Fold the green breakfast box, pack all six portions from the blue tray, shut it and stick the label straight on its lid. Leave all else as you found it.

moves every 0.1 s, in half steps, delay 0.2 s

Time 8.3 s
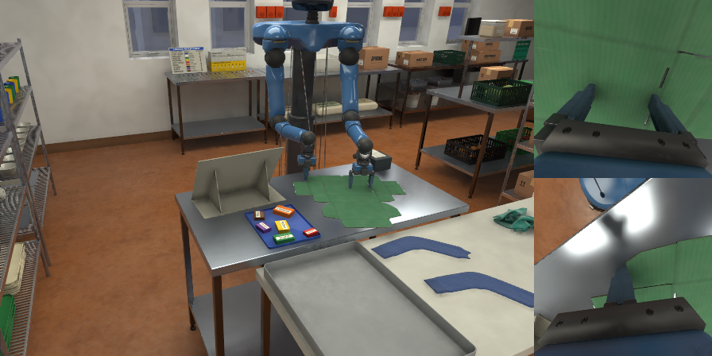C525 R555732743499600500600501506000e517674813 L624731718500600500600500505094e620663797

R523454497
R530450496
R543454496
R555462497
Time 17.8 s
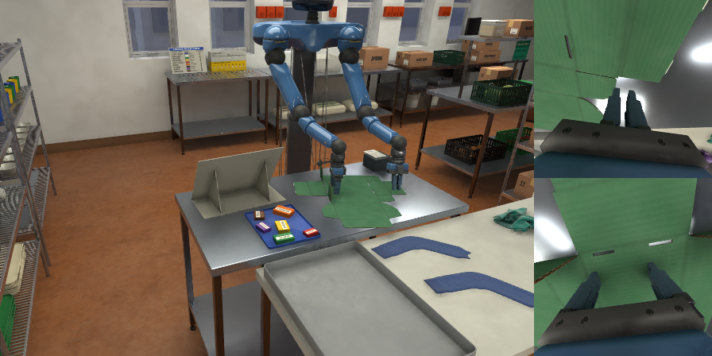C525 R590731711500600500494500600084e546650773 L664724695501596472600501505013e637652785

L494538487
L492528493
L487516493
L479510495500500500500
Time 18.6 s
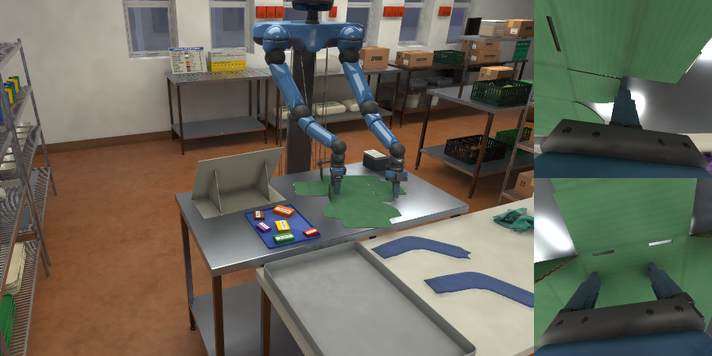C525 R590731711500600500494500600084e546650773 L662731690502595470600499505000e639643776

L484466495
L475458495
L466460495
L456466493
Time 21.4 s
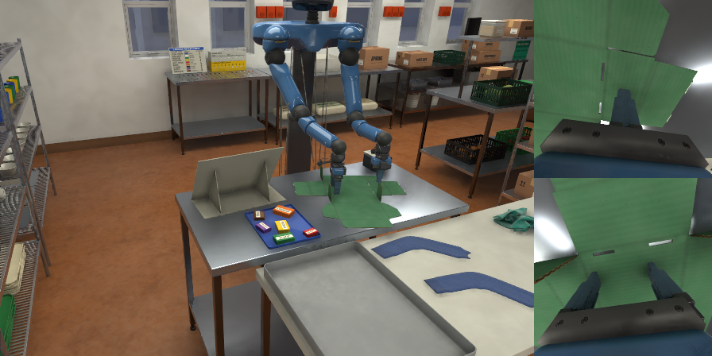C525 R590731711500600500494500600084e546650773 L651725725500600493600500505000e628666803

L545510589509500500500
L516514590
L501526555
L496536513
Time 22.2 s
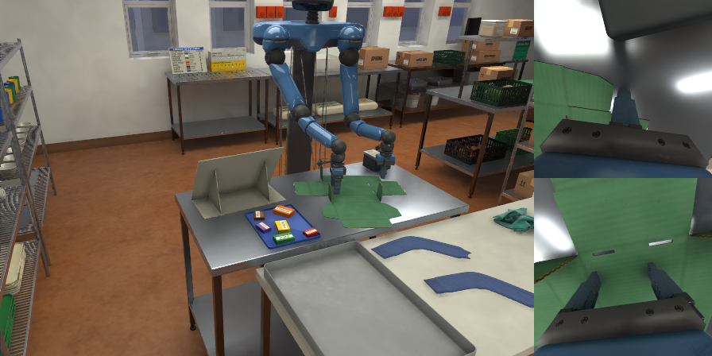C525 R590731711500600500494500600084e546650773 L661732750500600499600500505000e627672822

L483506493
L487502493
L489488492
R499504494500500500500 L502502495500500500500
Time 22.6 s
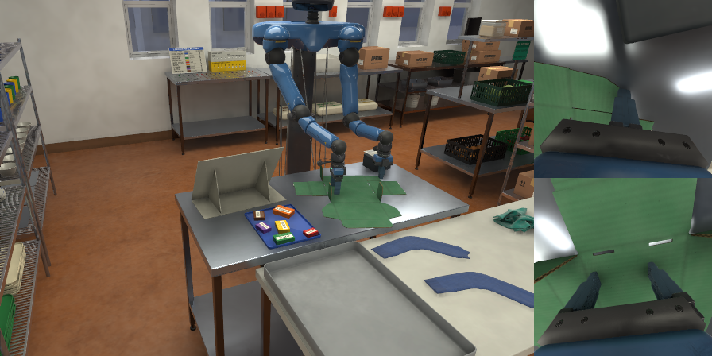C525 R590731710500600500494500600084e547650772 L659732750501600499600499505000e626672823

hold
hold
hold
hold
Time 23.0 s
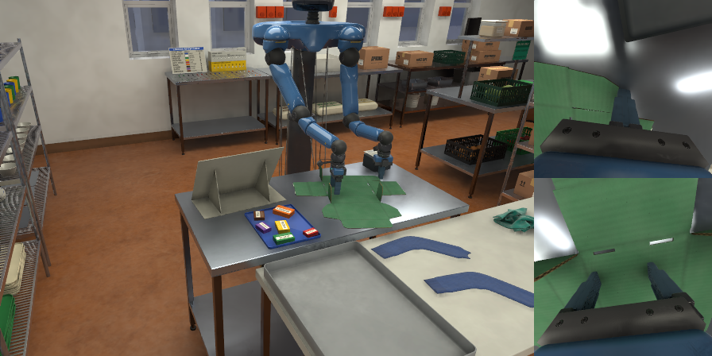C525 R590731709500600500493500600084e546650773 L658732749501600500600499505000e626673823

R499510503 L513500495501498502500
R498516501 L523500493
R498522501 L514504493
R498526501 L497508495
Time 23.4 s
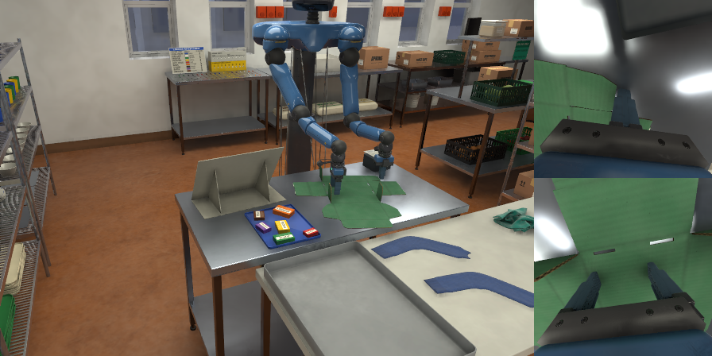C525 R590731709500600500493500600083e546650772 L660732749500600500600500506000e626672822

R499528503 L484508495
L475508495501500502500
L479508495
L488504495
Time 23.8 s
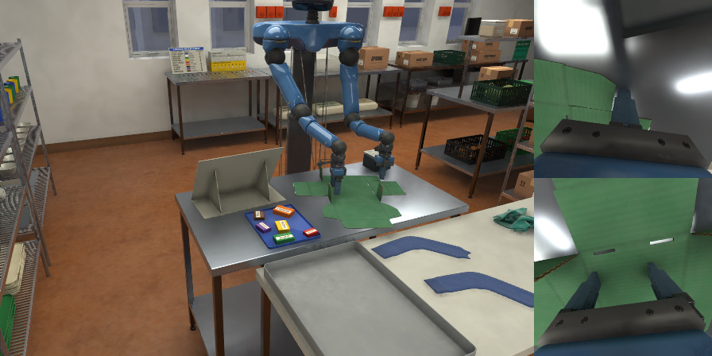C525 R590731709500600500493500600083e547648771 L659732749501600500600499506000e627672821

L491490496
L488470495
L481456494
L472452494
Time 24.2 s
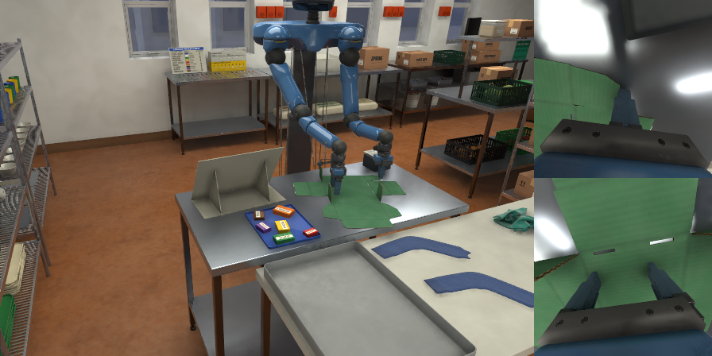C525 R590731709500600500493500600083e547649772 L658730749501600500600499506000e626672821

L462456492
L451466491
L435478490
L421494490
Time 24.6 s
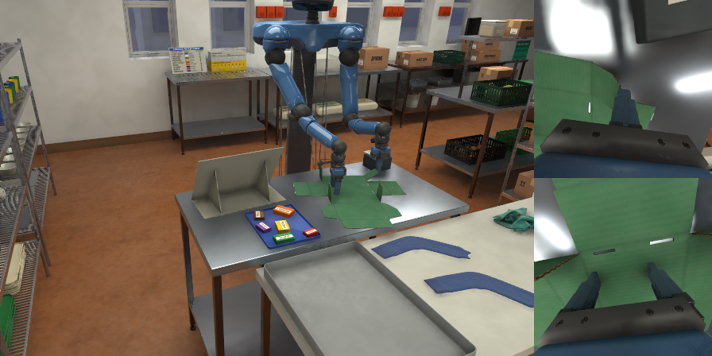C525 R590731709500600500493500600083e547649771 L652718748501600500600499506000e625672822

L424508491
L433522491
L446534491
L458542492
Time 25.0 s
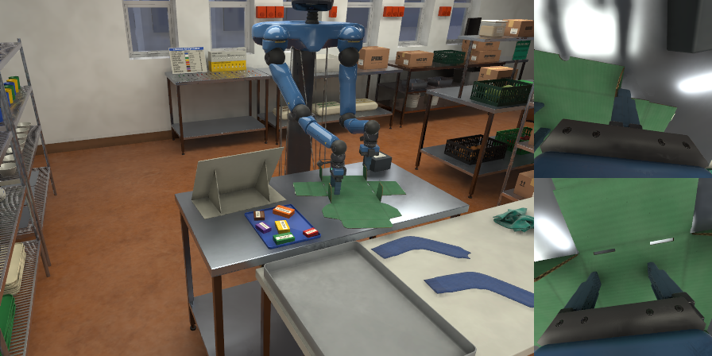C525 R590731709500600500493500600083e547649771 L636717747501600500600499506000e621673824

L470546493
L479544495
L490534494
L497524495
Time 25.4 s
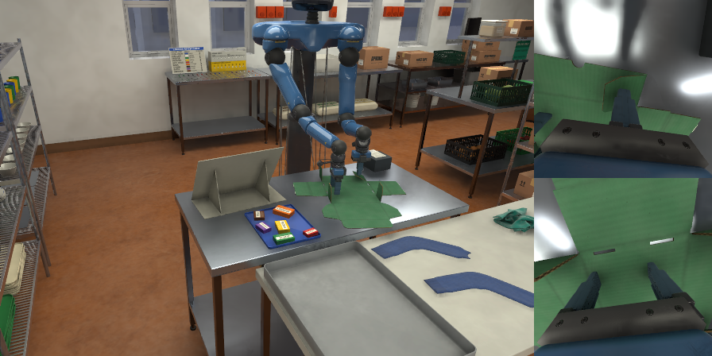C525 R590731709500600500493500600083e547649771 L627726747500600500600500506000e619673825

hold
L502506495
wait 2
L513492451
L529480411
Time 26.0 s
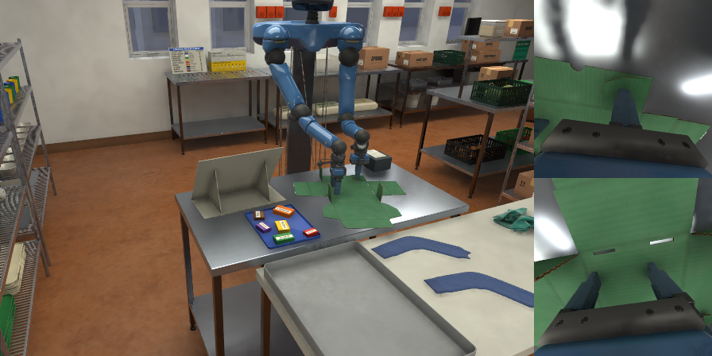C525 R590731709500600500493500600083e547649771 L626729747500600500600500506000e619673826

L559482412
L586490439
L600494459
L605496469
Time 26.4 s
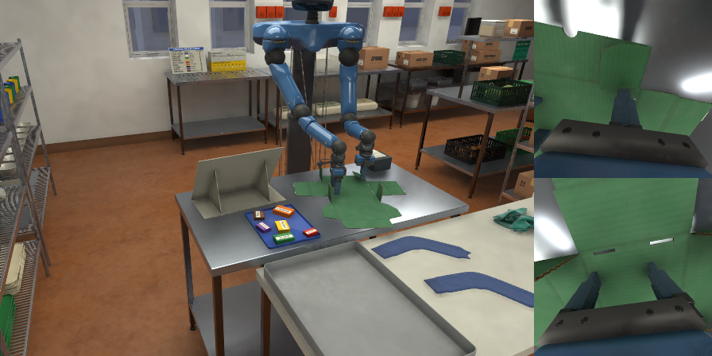C525 R590731709500600500493500600083e547649772 L632726734500600500600500506000e622670812

L609500472
L609500472
L609500472
L609502472
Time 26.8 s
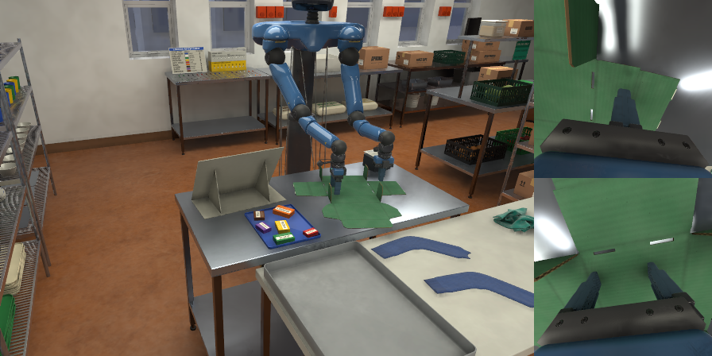C525 R590731709500600500493500600083e547649771 L655725727499600500600501506000e631665802

L600512472
L584524476
L546534486
L510538493
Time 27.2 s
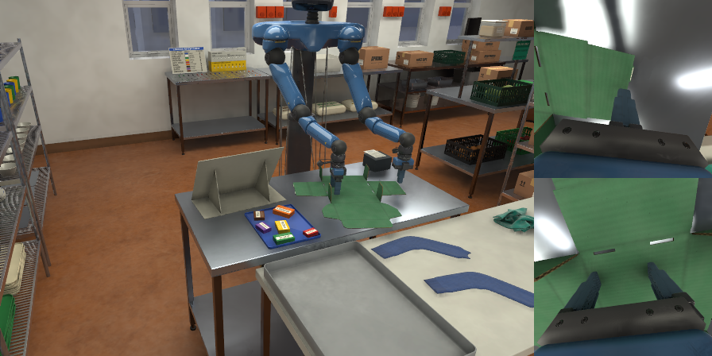C525 R590731709500600500493500600083e547649772 L678725722499600500600501506000e643655792

L493532495
L489518492
L483510493
L477508494
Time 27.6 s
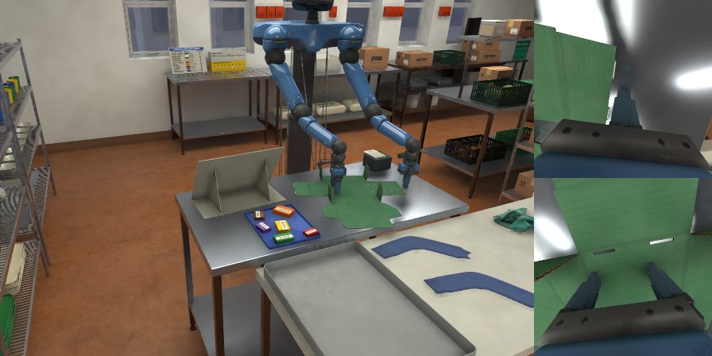C525 R590731709500600500493500600083e547649772 L683732721500600500600500506000e647650787

L484508495
L493504495
L494492496
L491478496
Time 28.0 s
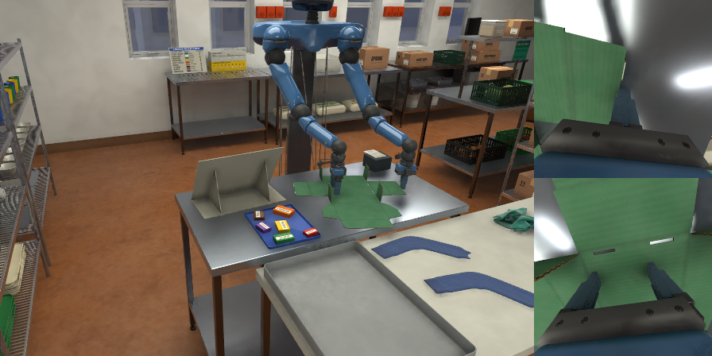C525 R590731709500600500493500600083e547649771 L680732721501600500600499506000e645652788

L487466496
L479462495
L472466494
L466472495501500506500
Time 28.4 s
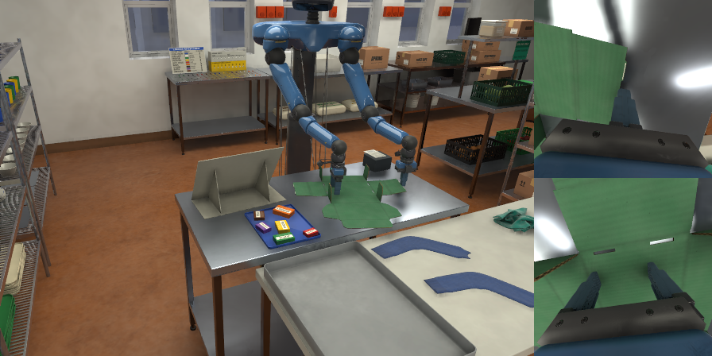C525 R590731709500600500493500600083e547649771 L679726720501600500600499506000e644654790

L463486494499500521500
L461500493500500536500
L456512493499502543500
L459516494499500543500
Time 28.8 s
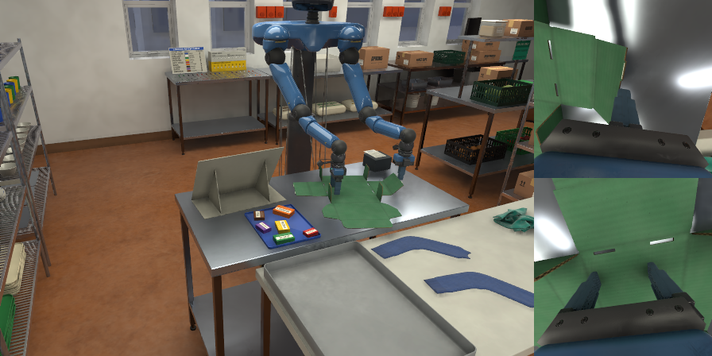C525 R590731709500600500493500600083e547648771 L674718720496600499600504507000e642656792

L465516493499500543500
L466516495497500539500
L468502494498500519500
L468484494501500497500
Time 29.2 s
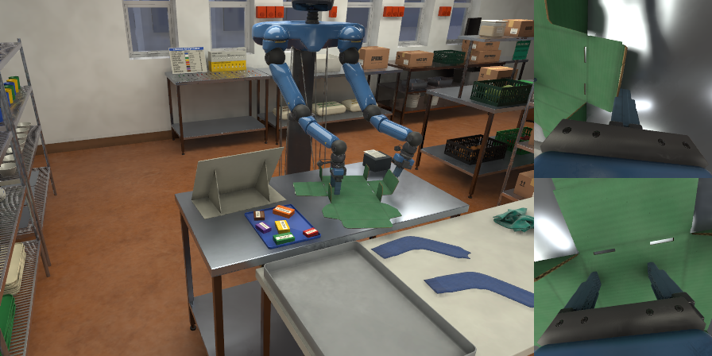C525 R590731709500600500493500600083e547649772 L665720720465594498593535506000e648651788

L463474494499500480500
L461470493496500470500
L458472492493500468500
L454478494493498468500
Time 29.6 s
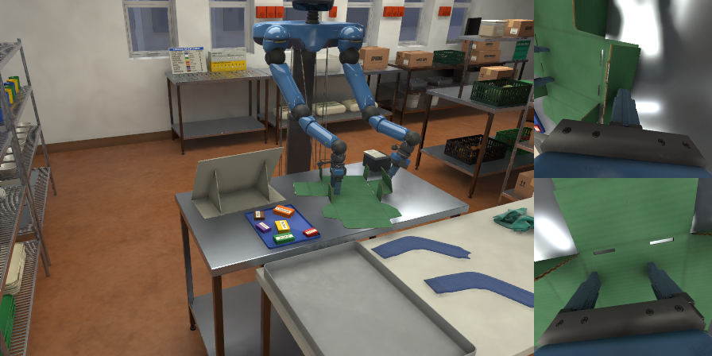C525 R590731709500600500493500600083e547649771 L658717719463593496593537505000e643655791

L452486497494498470500
L450492503494498474500
L447498511493496477500
L447506515493496481500
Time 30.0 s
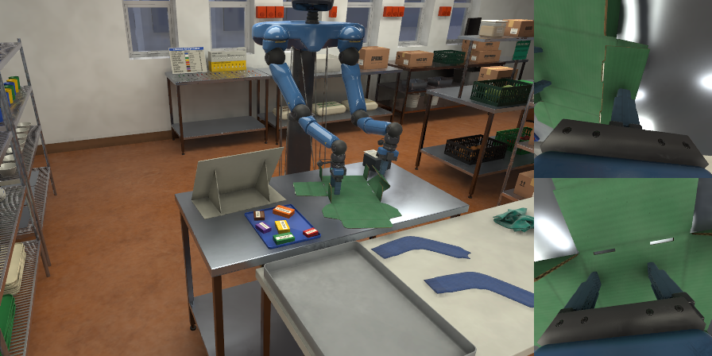C525 R590731709500600500493500600083e547649771 L648711719487599491599514505000e631663799

L450512521492498488500
L452516524493500495500
L457520526493500499500
L466522531492500502500
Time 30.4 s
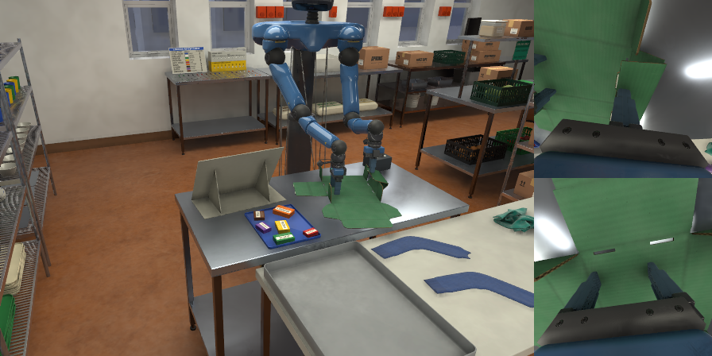C525 R590731709500600500493500600083e547649771 L636711723501599484600500506000e623668809

L483512547494500501500
L497498564
L506482569
L509476563503500501500
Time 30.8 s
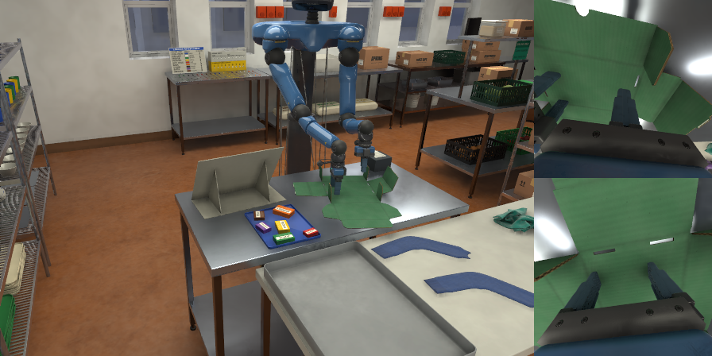C525 R590731709500600500493500600083e547649771 L628714732501598478600500506000e620673822

L506486535
L505498506
L504502494
hold
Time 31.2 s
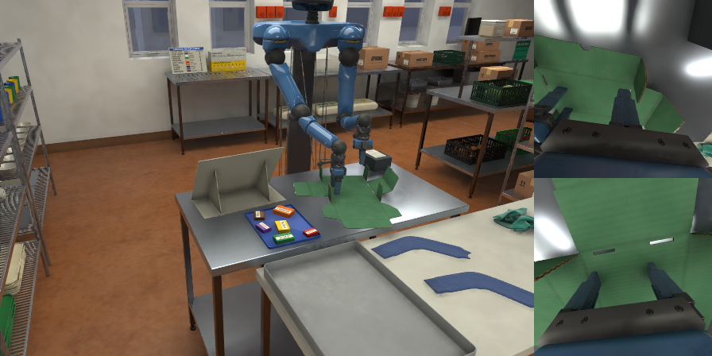C525 R590731709500600500493500600083e547648771 L629709746501598478600500506000e618675833

hold
hold
L504504494
L506506490
L506506490
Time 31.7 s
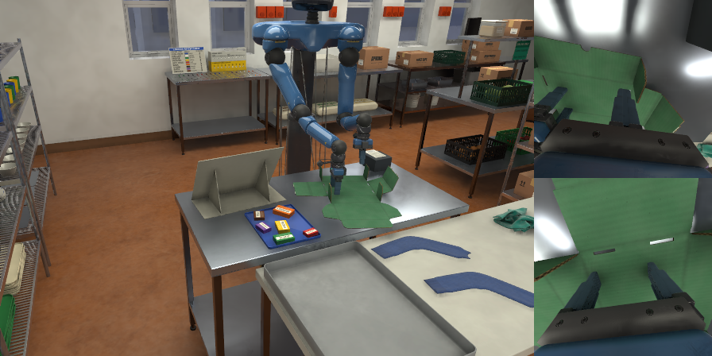C525 R590731709500600500493500600083e547649771 L629709746501598479600500506000e619674833

hold
L502504495
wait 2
L512502519509500500500
L525502559521500501500
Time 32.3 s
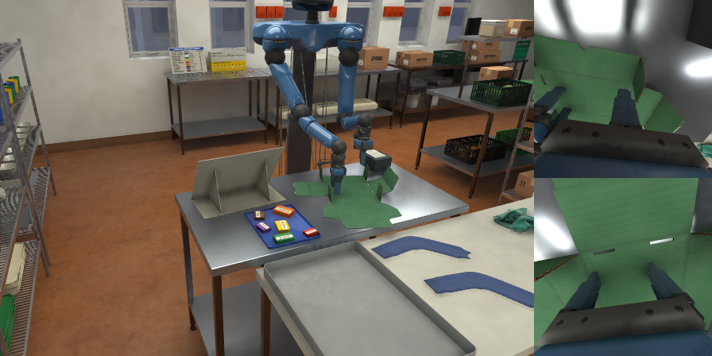C525 R590731709500600500493500600083e547649771 L630710745501598479600500506000e619674833

L532510578528500502500
L532524573528500502500
L523550542519500502500
L513576503510498502500
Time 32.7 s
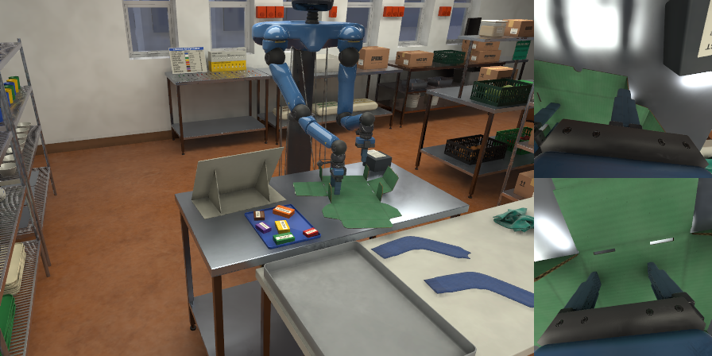C525 R590731709500600500493500600083e547649771 L635711758501600493600500506000e619675836

L504564478
L503526470
L503496470
L503484471
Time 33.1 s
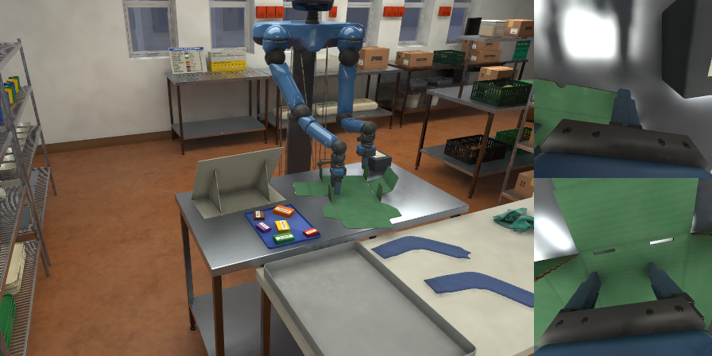C525 R590731709500600500493500600083e547649772 L637723760500600500600500507000e619675837

R499528503 L503478467
L504476464
L504476460
L504478455
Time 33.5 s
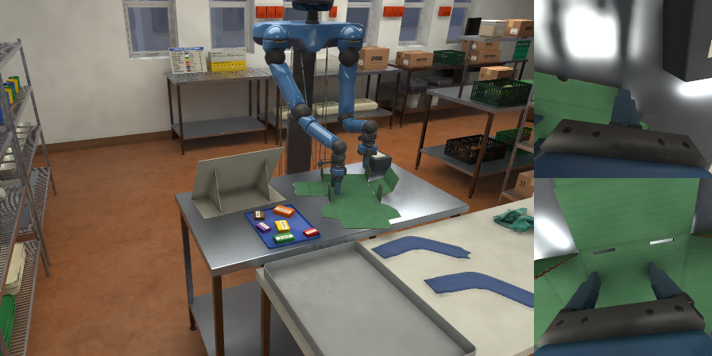C525 R590731709500600500494500600083e547648771 L637719755500600501600500507000e620674831

L504480451
L503486447
L503492445
L503500443
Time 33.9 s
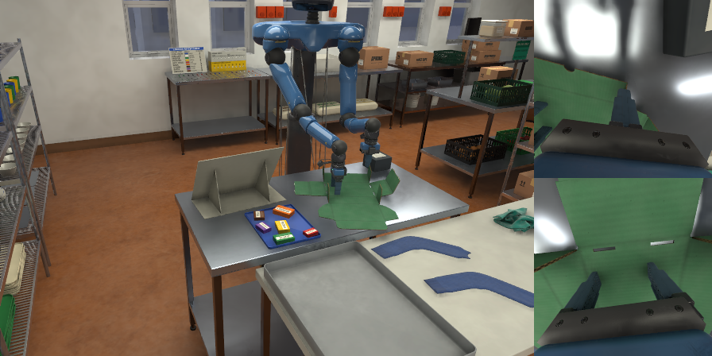C525 R590731709500600500495500600083e547648771 L638714748500600501600500507000e621673824

L503510445
L503516449498502501500
L503520461
L502524477
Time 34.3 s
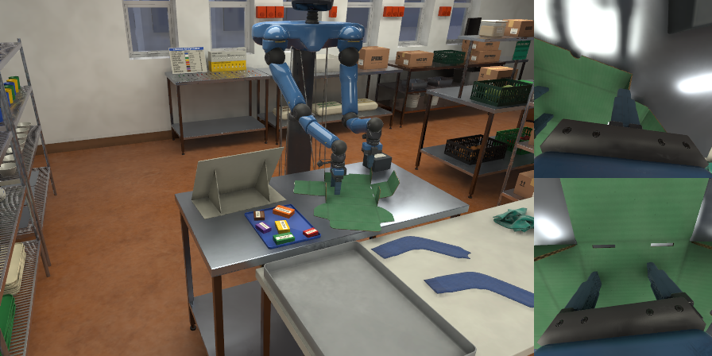C525 R590731709500600500494500600082e548647770 L639711738500600500600500507000e623670814

hold
hold
L500524491
L502518486
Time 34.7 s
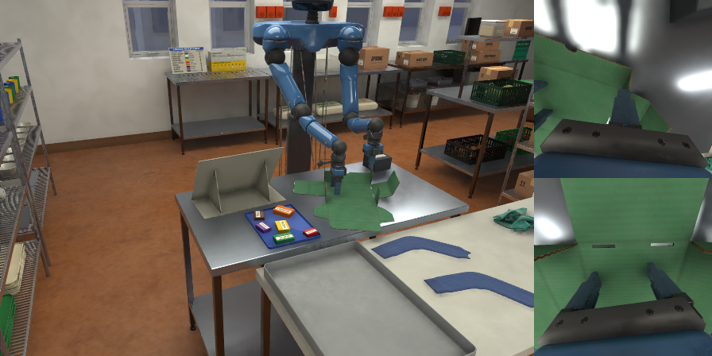C525 R590731709500600500494500600082e548648771 L639710735501600500600499506000e624669811

L504510478
L503508465
L501508453
L498512447
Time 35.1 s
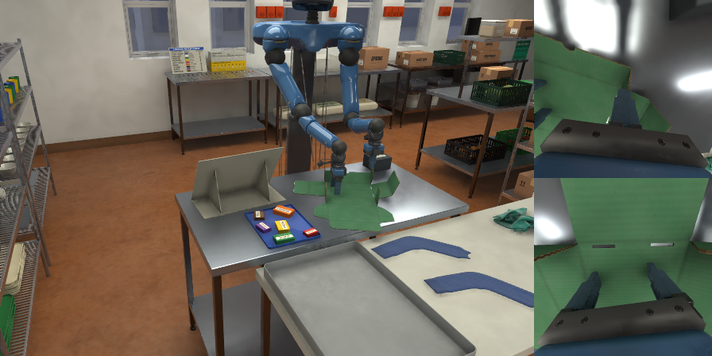C525 R590731709500600500494500600082e547648771 L640710733501600501600499506000e624669809

L497516445
L497520450
L499520458
L500520469
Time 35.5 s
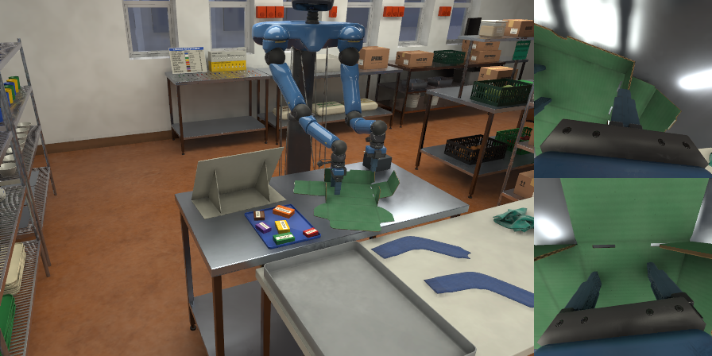C525 R590731709500600500494500600082e547648771 L639710723500600500600500506000e625665801

L502518477
L502514486
hold
hold
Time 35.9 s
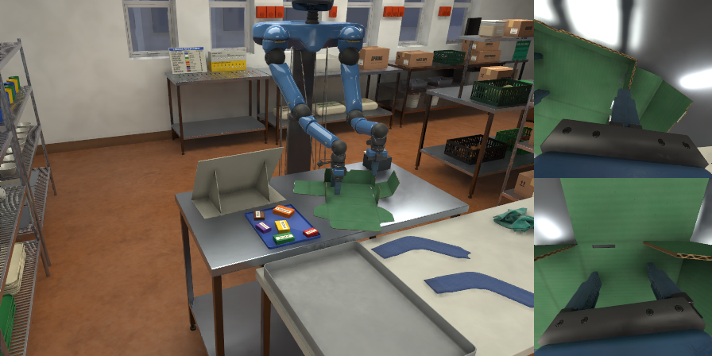C525 R590731709500600500494500600082e547648771 L639712718500600500600500507000e626662795

hold
L501484524498512501540
L500460554496526500540
L498466572492548497540
L495488583489570496540
